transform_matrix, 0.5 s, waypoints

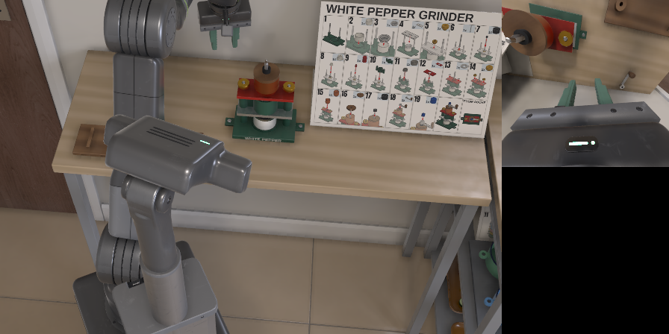R 499 -362 209, 13 -3 -99, 24 97 0, 36. Base. Camera -630 86 1372, 54 -25 -80, -41 -91 1
matrix: -0.962 0.242 0.126 0.499 0.239 0.970 -0.032 -0.362 -0.130 -0.001 -0.991 0.209; gripper: 0.036
base: 0.000 0.000 0.000

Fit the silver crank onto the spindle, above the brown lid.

matrix: -0.966 0.002 0.257 0.638 0.003 1.000 0.005 -0.280 -0.257 0.005 -0.966 0.102
